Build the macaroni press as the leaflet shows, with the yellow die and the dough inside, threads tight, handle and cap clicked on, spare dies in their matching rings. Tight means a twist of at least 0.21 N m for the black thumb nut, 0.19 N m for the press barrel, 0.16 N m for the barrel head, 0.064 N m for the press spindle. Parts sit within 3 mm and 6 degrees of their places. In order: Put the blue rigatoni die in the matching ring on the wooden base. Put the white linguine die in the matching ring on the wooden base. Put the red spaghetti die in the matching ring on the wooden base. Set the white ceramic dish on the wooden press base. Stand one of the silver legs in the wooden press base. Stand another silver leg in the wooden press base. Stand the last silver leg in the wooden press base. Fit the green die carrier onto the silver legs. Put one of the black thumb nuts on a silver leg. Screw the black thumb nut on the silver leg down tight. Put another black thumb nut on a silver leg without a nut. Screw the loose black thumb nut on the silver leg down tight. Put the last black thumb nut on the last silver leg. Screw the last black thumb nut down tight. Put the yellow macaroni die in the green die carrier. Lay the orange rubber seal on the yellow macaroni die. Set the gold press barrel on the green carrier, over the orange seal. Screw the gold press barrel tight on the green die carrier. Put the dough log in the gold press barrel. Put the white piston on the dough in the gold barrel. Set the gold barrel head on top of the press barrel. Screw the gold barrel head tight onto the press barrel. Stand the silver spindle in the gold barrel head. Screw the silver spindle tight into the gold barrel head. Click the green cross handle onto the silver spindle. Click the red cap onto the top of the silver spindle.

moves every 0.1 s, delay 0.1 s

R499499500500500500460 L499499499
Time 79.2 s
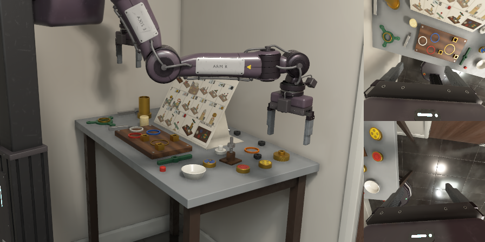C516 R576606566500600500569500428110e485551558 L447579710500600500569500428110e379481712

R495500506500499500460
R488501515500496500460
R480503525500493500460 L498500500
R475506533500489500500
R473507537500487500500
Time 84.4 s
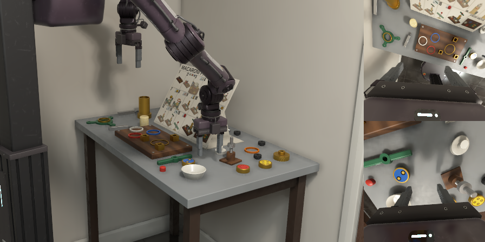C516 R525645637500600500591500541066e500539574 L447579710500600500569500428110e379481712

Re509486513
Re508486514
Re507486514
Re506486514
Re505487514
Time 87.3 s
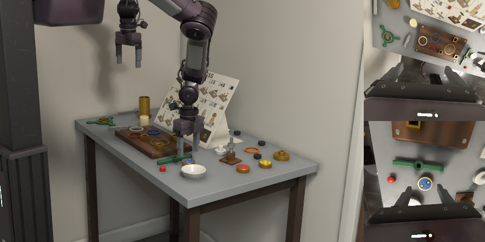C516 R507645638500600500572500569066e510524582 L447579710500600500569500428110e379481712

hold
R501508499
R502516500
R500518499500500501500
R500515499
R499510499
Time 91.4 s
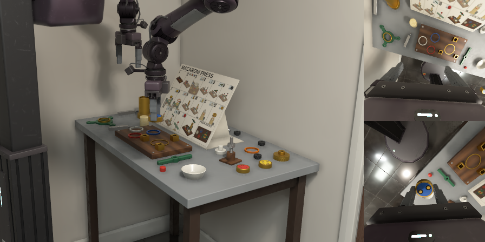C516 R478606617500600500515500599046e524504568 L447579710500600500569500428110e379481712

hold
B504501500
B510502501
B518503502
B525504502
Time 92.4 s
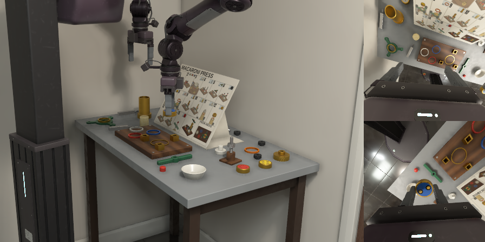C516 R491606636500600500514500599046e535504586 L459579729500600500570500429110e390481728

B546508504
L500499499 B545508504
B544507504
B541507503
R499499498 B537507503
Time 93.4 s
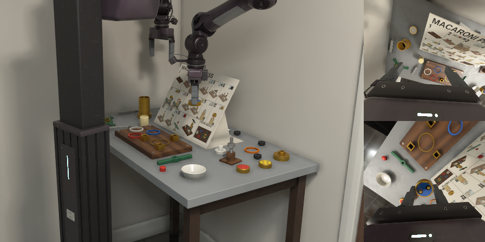C516 R513607671500600500512500599046e560504623 L478579763500600500572500431110e410481761

hold
hold
hold
hold
hold
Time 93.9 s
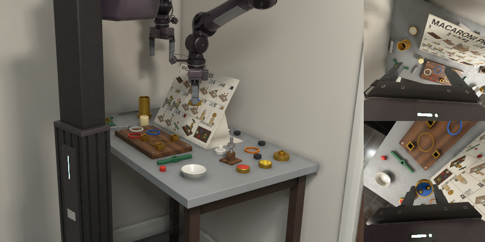C516 R513606671500600500512500599046e561504624 L478579763500600500572500430110e410481762

R500501500 L500501500
R499505498e500506500 L499505499e502507500
R499512498e500513500 L499512498e502514500
R499519498e500519501 L499519498e503520500
R500524499e499523501 L500524499e504523500
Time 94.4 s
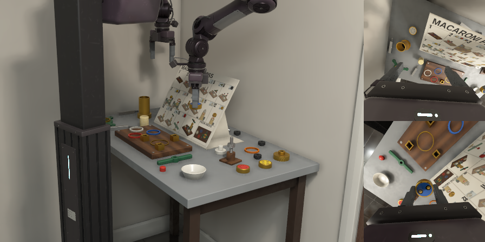C516 R513611671500600500512500599046e561507624 L479583763500600500572500430110e411484762

R500524499e499523501 L500524499e503523500
R500521500e500521501 L500521499e503522500
R500519499e500520501 L499519499e502521500
R499520499e500521500 L499519499e502522500
R499519499e500520500 L499518499e502521500
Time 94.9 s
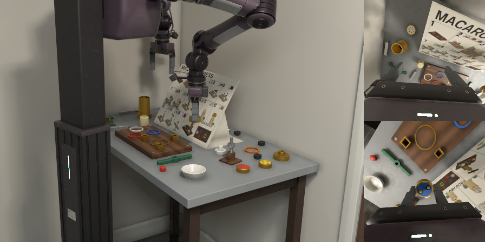C516 R514624671500600500512500599046e560519624 L479596763500600500572500430110e411496762

R499518499e500519501 L499518499e503519500
R500518499e500519501 L499520499e503520500
R500518499e500519500 L500519499e503521500
R500514499e501517500 L500514499e502518500
R500507499e501511500 L500507499e501512500
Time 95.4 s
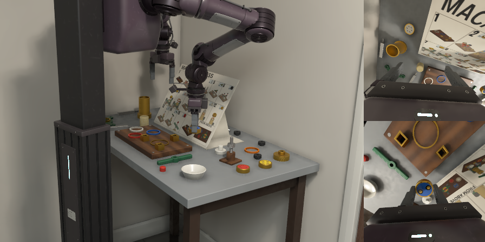C516 R513634671500600500512500599046e560530624 L479607763500600500572500430110e411507762

hold
R499499499 L499499498
hold
hold
R498499501
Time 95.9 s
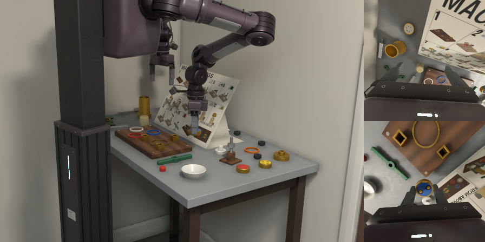C516 R513635671500600500512500599046e561533624 L479608763500600500572500431110e411510762

R490497509500501500500
R480495518500502500500
R470493527500503500500
R463493534500504500500
R460494537500505500500
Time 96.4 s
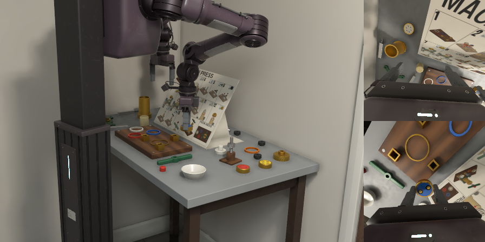C516 R504633681500600500515500599046e557535634 L479608763500600500572500430110e411510762

R460495537500505500500e470500550
R460496536501506500500e467495549
R461498536501506500500e465499542
R462504535500505500500e461506535
R464509533500504500500e460509529
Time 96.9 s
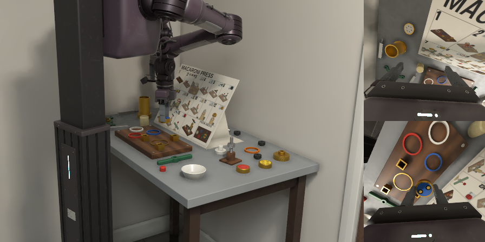C516 R482632701500600500526500597046e540537660 L479608763500600500572500431110e411510762

R473515524501503500500
R484520514501502500500
R494516506
R499510500501501500500
hold
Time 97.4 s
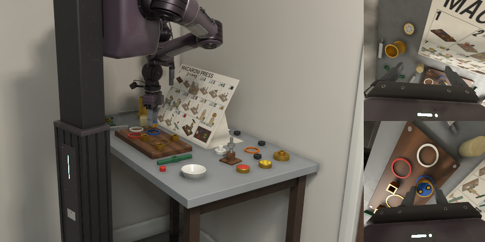C516 R471641711500600500530500595046e524542669 L479608763500600500572500431110e411510762

hold
R500499499
hold
hold
hold
hold
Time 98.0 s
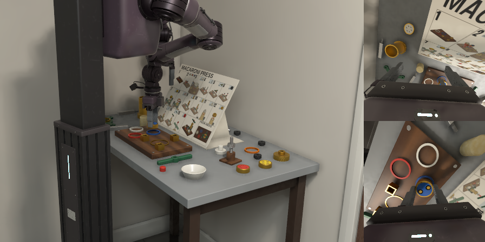C516 R471642711500600500530500595046e524543668 L479608763500600500572500431110e411510762

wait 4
R502504499
R503510499
R502511499
R501507499
R500505499
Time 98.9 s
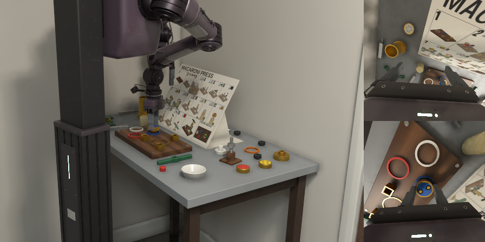C516 R472645711500600500530500595046e523545668 L479608763500600500572500430110e411510762

R500504499
R500504498
R500503498
R500501499
hold
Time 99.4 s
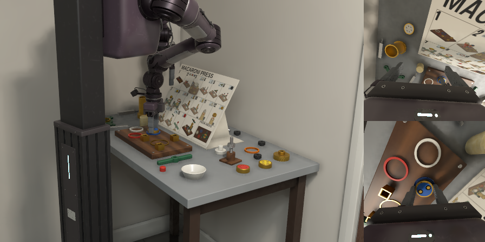C516 R472648711500600500530500595046e522546668 L479608763500600500572500430110e411510762

R500499499500500500500
hold
R500500499500500500512
hold
hold
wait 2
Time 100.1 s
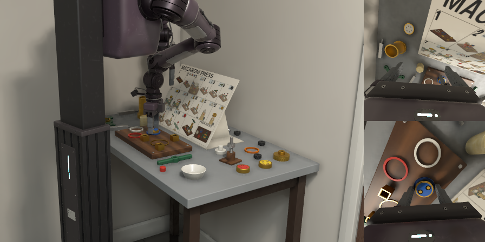C516 R472649711500600500530500595058e522546668 L479608763500600500572500430110e411510762

hold
R500486498 L501491507500503500460
R502474496 L501484516500507500460
R512470487 L502480526500512500460
R522472477 L503481532500517500500
R531480469e538485478 L503488534501520500500
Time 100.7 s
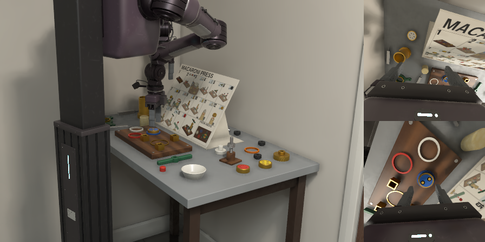C516 R475638708500600500530500595058e528543667 L479602772500600499561499421105e411508762

R536490464 L503498534501521500468
R537497462 L503510531501522500500
R535501463500499500500 L502520526501523500500e521504498
R529503469 L501527520500524500500
R521503477 L501530515500524500500
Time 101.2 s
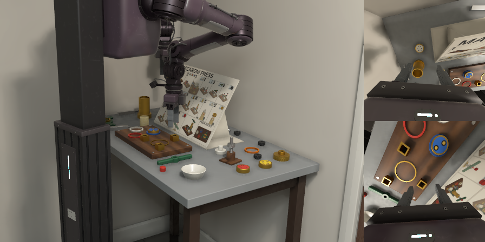C516 R494635689500600501530499596058e548537650 L481607789500600500524500403066e417507761

R511502488 L500533510501523500500
L500534508501523499500
R500500498 L500536505500523499500
L500537504501522500500
L500538502501520500500e516529491
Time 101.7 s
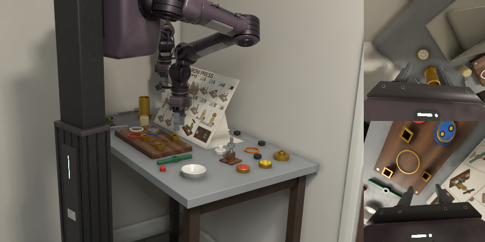C516 R499636685500600500529500596058e552536644 L481626795500600499480499402066e426515760

L500538500501517500500e515535490
L499533499500512500500e516529489
L499524499500508499500
L500514499501504499500
L500508498
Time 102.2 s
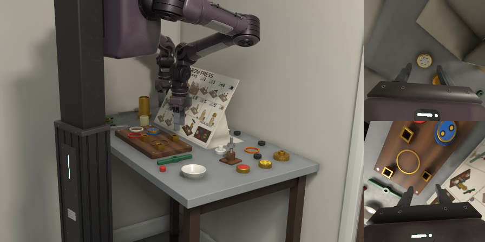C516 R499636685500600500529500596058e552536644 L481644796500600499457500410066e434529756

L499503498
L499500498
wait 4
L499498498
L499497497
L499497497
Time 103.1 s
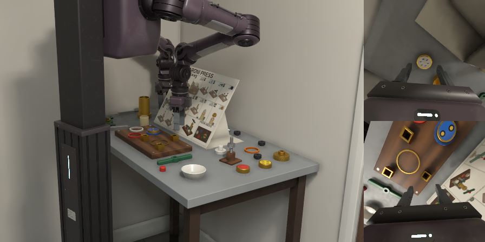C516 R499636685500600500529500596058e552536644 L481645796500600500456500410066e434531755

hold
hold
L500507498
L502515498
L502517497
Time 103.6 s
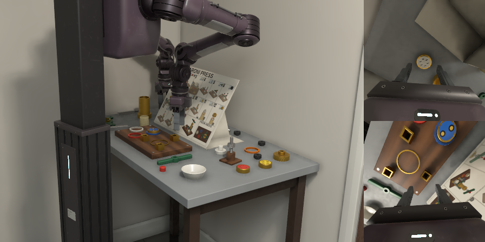C516 R499636685500600500529500596058e552536644 L481646796500600500457500410066e434531755

L501514498
L499510498
L499505498
L499502498
hold
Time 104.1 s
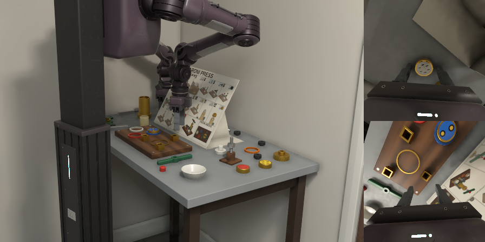C516 R499636685500600500529500596058e552536644 L482654795500600500456500410066e439538751

hold
L499498498500500500460
L499498498500500500460
L499498498500500500460
hold
L498498498500500500460
L498499498500500500460
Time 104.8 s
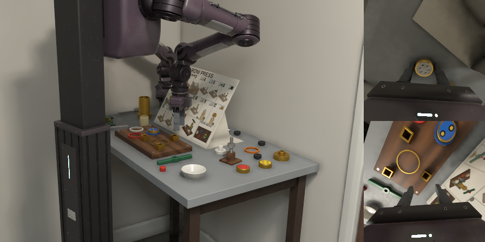C516 R499636685500600500529500596058e552536644 L482654795500600500456500410047e439538751

L499499498501500500490
L499498498501500500490
L499499498500500500490
hold
hold
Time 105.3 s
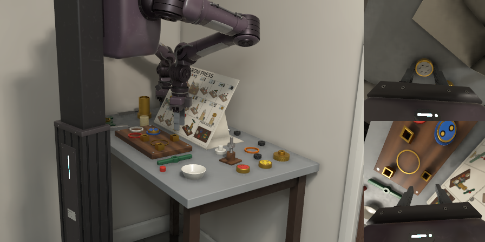C516 R499636685500600500529500596058e552536644 L482654795500600500456500410046e439538751

hold
hold
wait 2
L499486498
L499472497
L498458497
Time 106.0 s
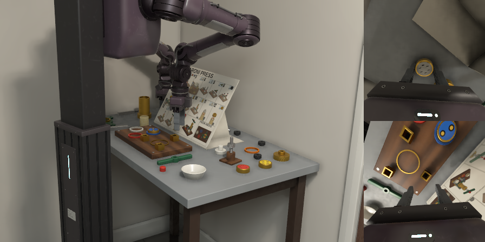C516 R499636685500600500529500596058e552536644 L482650795500600500456500410046e438537752

L496451493
L496448488e478464513
L494449483e478466510
L492452478500501501500e478470508
L490457472
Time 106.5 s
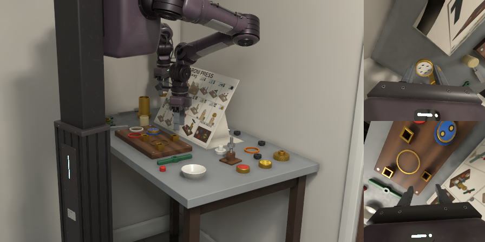C516 R499636685500600500530500596058e552536644 L479625790500600501456501410046e423517761

L486464465
L484470460499501500500
L483479456
L482487453
L482495451e483497499
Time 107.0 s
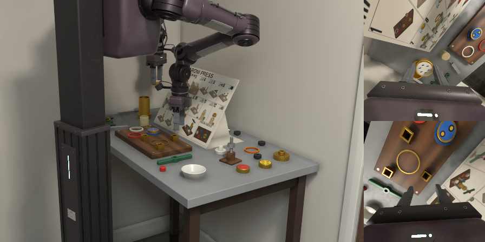C516 R498636685500600500529500596058e552536644 L472609770500600501455501411046e406508762

L481502451
L482508452
L482513453
L482517454500501500500
L483521456e505510502
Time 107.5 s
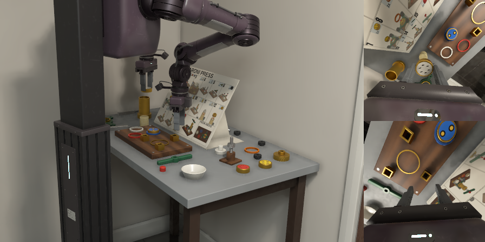C516 R499636685500600500530500596058e552536644 L462613744500600501455501411046e399510761

L485526459
L486531462
L487536466
L490538473499501500500
L493534483
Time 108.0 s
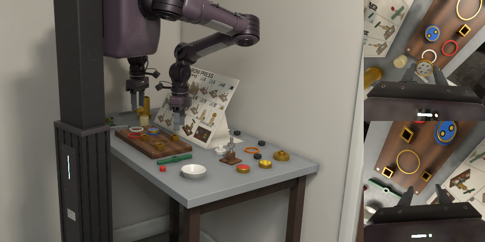C516 R499636685500600500529500596058e552536644 L454630724500600500454500411046e403519762

L496526491e503521496
L499516496e498516497
L500509498e500509498
L500503500e502502499
hold
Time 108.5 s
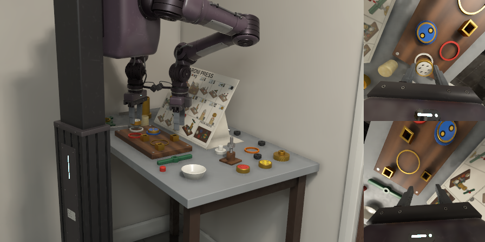C516 R499636685500600500529500596058e552536644 L453642721500600500453500412046e405529760

hold
hold
hold
hold
L500499499
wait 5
L501505499501500500500
L502511499
L501511499
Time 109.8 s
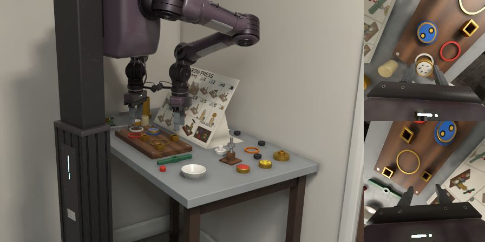C516 R499636685500600500529500596058e552536644 L453643721500600500453500412046e406529760

L500508499
L500506499
L500504499
L500503499
L500503499
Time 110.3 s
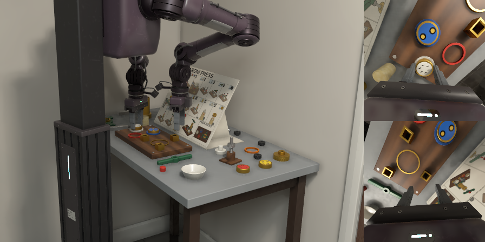C516 R499636685500600500529500596058e552536644 L453648721500600500453500412046e408532759

hold
hold
L500501499501500500512
hold
hold
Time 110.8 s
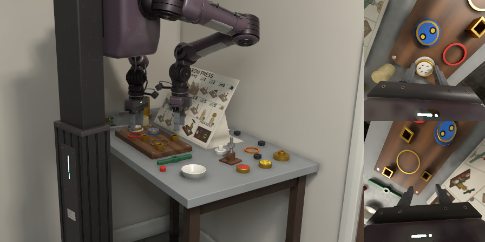C516 R499636685500600500529500596058e552536644 L453648721500600501453500412046e408533759

hold
hold
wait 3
R508494490500502500508 L499488499500499499500
R517489480500505500500 L499476501
R524485472500509500500e520485467 L501470512500496500500
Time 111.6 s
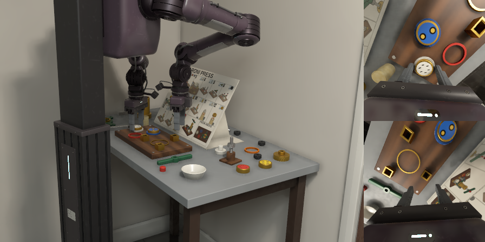C516 R500635684500600500531500595058e553536642 L453647721500600501454501411058e407532759

R529483467500511500500e520483459 L501470524500492501500
R531484465500513500500e518484452 L500478535500490501500
R531485465500515500500e514484449 L500488541500489500500
R530487465500516500500 L500496545499489500500
R530488466500516500500 L500500545500490500500e492493500
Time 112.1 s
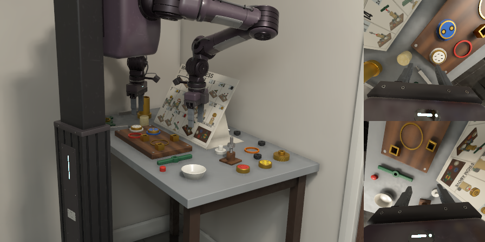C516 R516626667500600501551500586066e563527618 L454634735500600500467500406058e397523760

R530490466500517500500 L499503537500493500500e499496500
R530491466500518500500 L500503526500496500500
R530494465499518500500 L500501514
R531497465499517500500
R531501465500517500500
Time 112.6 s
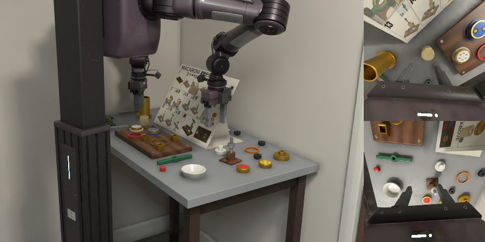C516 R533621648500600500576500565066e562520588 L454635753500600499478499402058e394521760

R530505465500517500500
R529513467500516500500
R527521470500515500500
R522531475500514500500
R516538481500512499500
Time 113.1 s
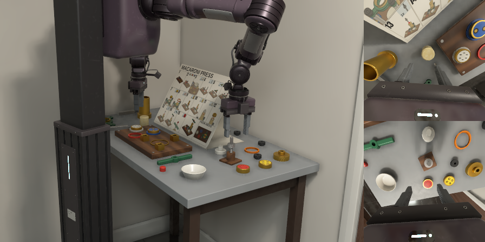C516 R549627631499600500592500538066e553517567 L454635753500600500478500402058e394521760

R509536489500508499500
R504529496500505499500e509507515
R500519499500503500500
R499509500
R498503499
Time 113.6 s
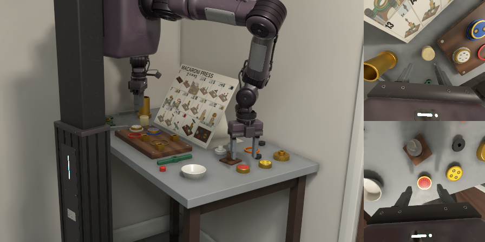C516 R554644625500600500597500525066e555521572 L454635753500600500478500402058e395521760

hold
hold
R499500500
hold
hold
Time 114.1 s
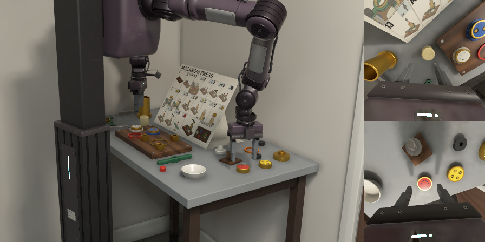C516 R554645625500600500597500525066e555521572 L454635753500600500478500402058e394521760

L499500500
R499499500
hold
L499500500
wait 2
R500508500
R500515500500500499500
R499517500
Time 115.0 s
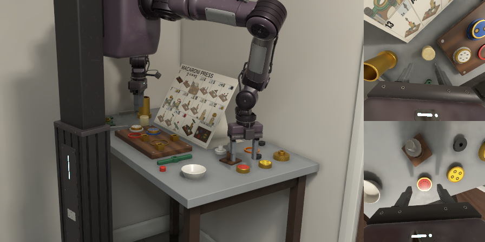C516 R554647626500600500597500524066e556522574 L453636753500600500478500402058e395521760

R499515500
R499510499
R499506498
hold
hold
